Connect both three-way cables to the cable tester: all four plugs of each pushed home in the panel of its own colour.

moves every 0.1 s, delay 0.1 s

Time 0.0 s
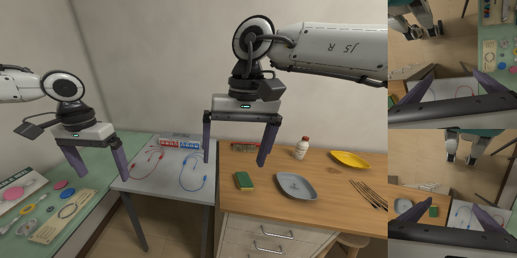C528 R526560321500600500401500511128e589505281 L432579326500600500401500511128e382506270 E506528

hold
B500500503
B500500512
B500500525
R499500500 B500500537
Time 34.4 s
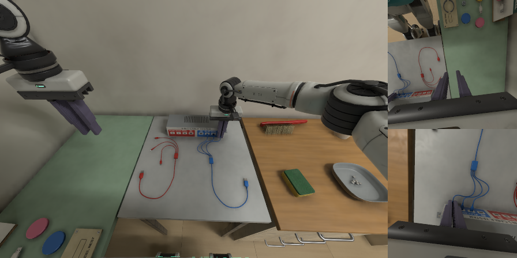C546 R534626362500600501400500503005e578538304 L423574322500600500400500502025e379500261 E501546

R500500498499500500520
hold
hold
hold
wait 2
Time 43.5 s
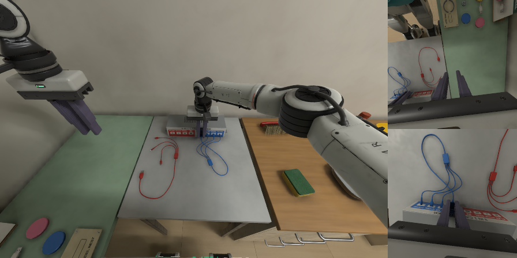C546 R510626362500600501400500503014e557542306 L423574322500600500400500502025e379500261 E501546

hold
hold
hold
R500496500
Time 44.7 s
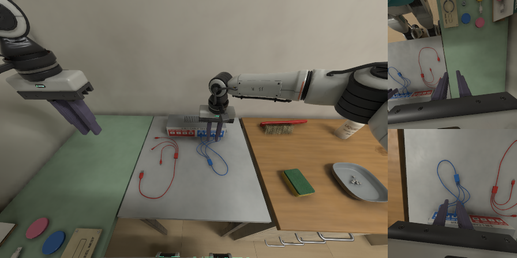C546 R524615348499600501400499509025e582529302 L423574322500600500400500502025e379500261 E501546

R552480480499510500500
R550481483499509499500
R546483485498507499500
R538486488498505500500e528493477
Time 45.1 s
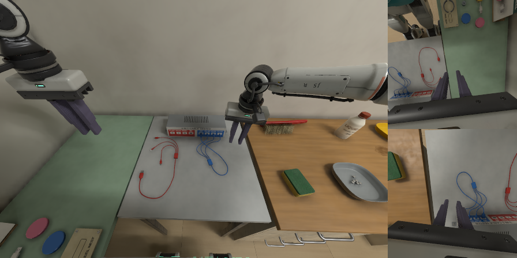C546 R546607339499600501403499522025e603524291 L423573322500600500400500502025e379500261 E501546

R529488491499503500500e520492481
R520492494e512496488
R512496497
R505498499
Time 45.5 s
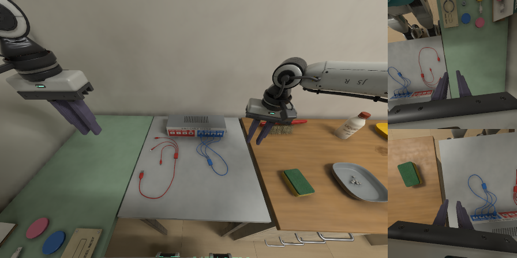C546 R559602335499600500404499527025e613522283 L423574322500600500400500502025e379500261 E501546

hold
R500500500
hold
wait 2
L499499501501500500500
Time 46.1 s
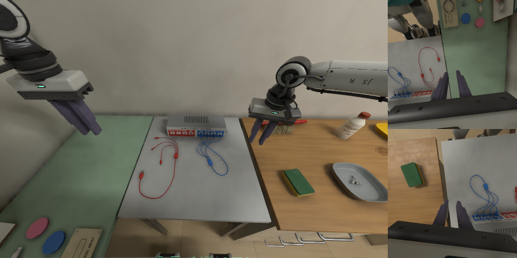C546 R561601334500600500404500527025e614522282 L423574322500600500400500502025e379500261 E501546

L498498503502500500500
L497498504503500500500
L496497505504500500500e498497493
L495495507506500500500e498496491
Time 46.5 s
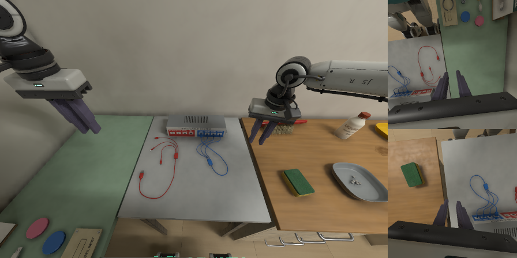C546 R561601334500600500404500527025e614522282 L423573323500600503400500502025e378501260 E501546

L494494508507500500500e497497489
L493494509508499500500e496499488
L492492510509499500500e496499487
L492491511509500499500e495499486
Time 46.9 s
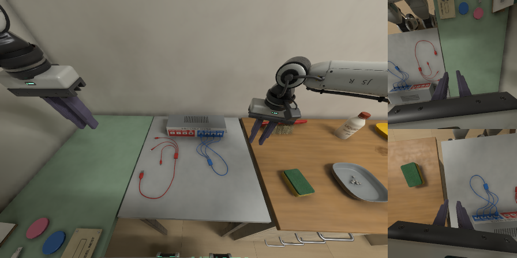C546 R561601334500600500404500527025e614522282 L420571326500599513400500501025e377499256 E501546

L492489511510501499500e495499485
L492488512512501500500e495500483
L493487513513501500500e494502482
L493485513513501499500e494503482
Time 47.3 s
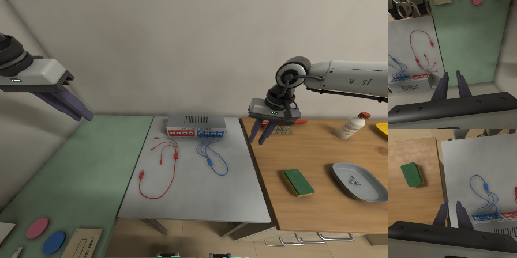C546 R561601334500600500404500527025e614522282 L417566331501596529400501502025e375499249 E501546

L494483513514502499500e494504481
L495482513515503499500e494506480
L497480512515503498500e493508480
L499478512516503498500e493509481
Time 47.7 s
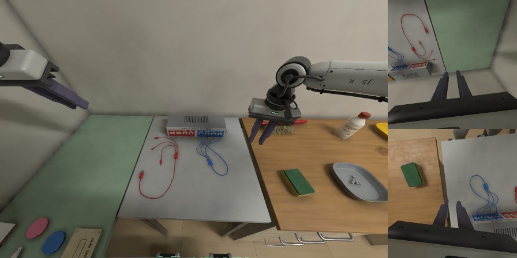C546 R561601334500600500404500527025e614522282 L414560336504589546400502505025e372501240 E501546

L502477512517505499500e494510482
L504475512518506499500e493513482
L506473512518507499500e493515483
L509472512520510501500e493517486
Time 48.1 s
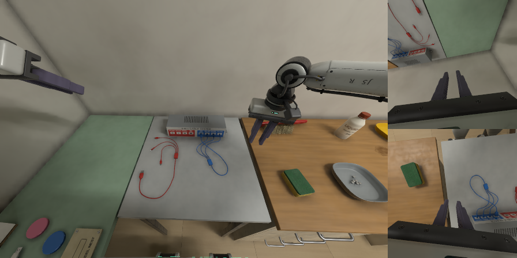C546 R561601334499600500404500527025e614522282 L415548342511572569401502513025e369506232 E501546

L511471513523513504500e492521487
L513469515526516508500e492524491
L515471517529519514500e492527496
L518474517532521519500e493527501
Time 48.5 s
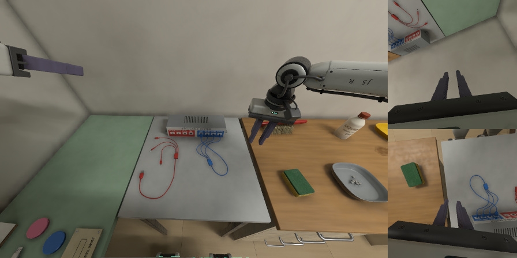C546 R561601334499600500404500527025e614522282 L419535348523546586406489531025e366515227 E501546

L521479515533521521500e494526506
L522484512533520520500e495525510
L523488508532517517500e496523512
L522491504532514514500
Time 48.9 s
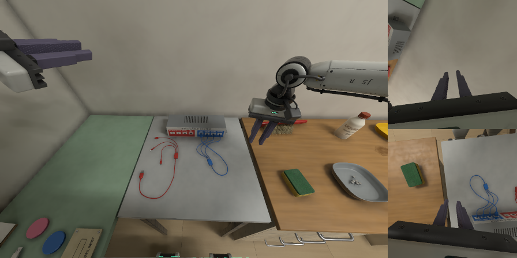C546 R561601334500600500404500527025e614522282 L428526355543511590428444542025e363527229 E501546

L521494499532513512500
L521496494533512512500
L525500488536512514500
L534507480539512518500
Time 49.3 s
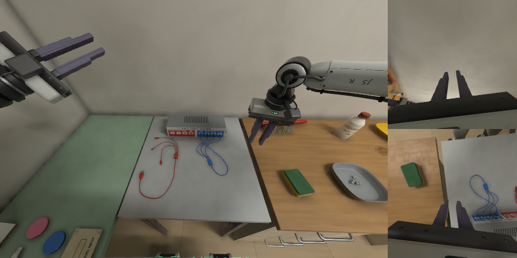C546 R561601334500600500404500527025e614522282 L438523354561480576449416519025e362537236 E501546

L542513475539512520500e506525528
L548519473537512522500e507519528
L550523472535512523500e509516529
L549530472533512523500e509512527
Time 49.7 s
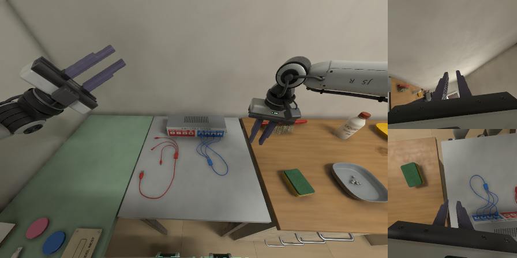C546 R561601334500600500404500527025e614522282 L456528344582465546476407472025e365548247 E501546

L546535472533513524500e510506528
L543540473532514524500e512503530
L538546474531515524500e512501528
L532550475530516524500e513498528
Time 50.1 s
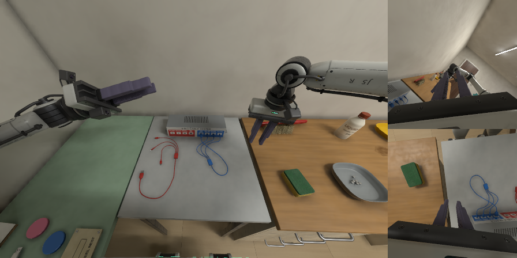C546 R561601334500600500404500527025e614522282 L476544332597482513496428431025e369552260 E501546

L525553478529517524500e514494528
L517555482529518523500e515491528
L508555487528519523500e514488525
L500554491526519523500e515488524
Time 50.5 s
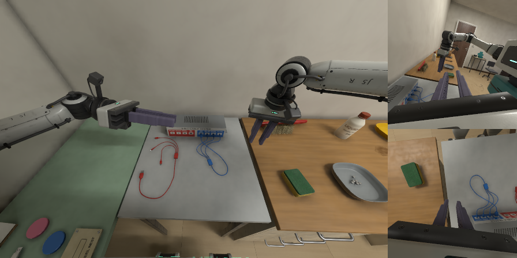C546 R561601334500600500404500527025e614522282 L488567322598517487494465407025e375550272 E501546

L493552496524518523500e514486521
L487549502523518523500e514486519
L481544507522518523500e515484519
L476538511520517522500e514484516
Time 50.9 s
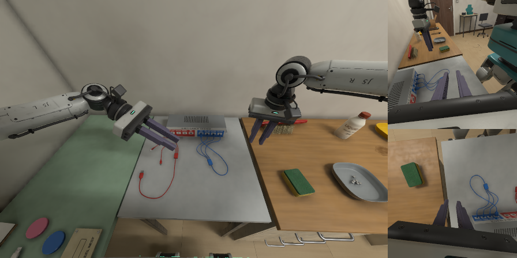C546 R561601334500600500404500527025e614522282 L485590320579556475472496404025e382545281 E501546

L472532515518516522500e513484514
L470527517517515521500e513484513
L469522520515514520500e512485511
L470515521513513519500e512485510
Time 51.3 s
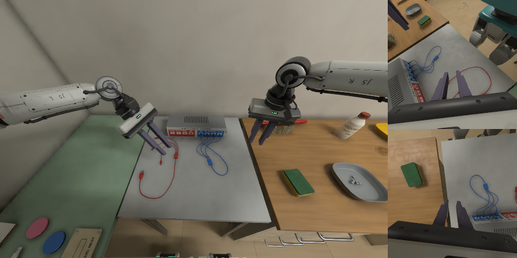C546 R561601334500600500404500527025e614522282 L473605326550584479448510415025e388538288 E501546

L470510521512511518500e511484508
L472506521511510516500
L474502520509509514500
L477500518507508513500
